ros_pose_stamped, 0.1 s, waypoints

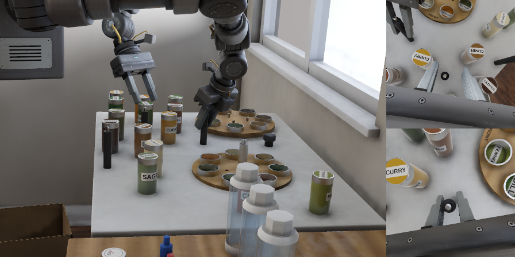R 515 -119 60, -17 40 -90, 93 38 0, 24. L 354 -91 133, 23 -52 -82, -92 -40 0, 44. Camera -64 -1497 514, 35 89 -30, 93 -36 5
right_pose: {position: {x: 0.5150, y: -0.1190, z: 0.0604}, orientation: {x: -0.543, y: -0.810, z: -0.124, w: 0.185}}
right_gripper: {position: 0.0242}
left_pose: {position: {x: 0.3541, y: -0.0912, z: 0.1332}, orientation: {x: 0.798, y: -0.523, z: 0.249, w: 0.164}}
left_gripper: {position: 0.0444}

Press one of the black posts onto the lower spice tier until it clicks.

right_pose: {position: {x: 0.5152, y: -0.1193, z: 0.0606}, orientation: {x: -0.544, y: -0.809, z: -0.125, w: 0.183}}
right_gripper: {position: 0.0000}
left_pose: {position: {x: 0.3539, y: -0.0911, z: 0.1336}, orientation: {x: 0.798, y: -0.523, z: 0.249, w: 0.164}}
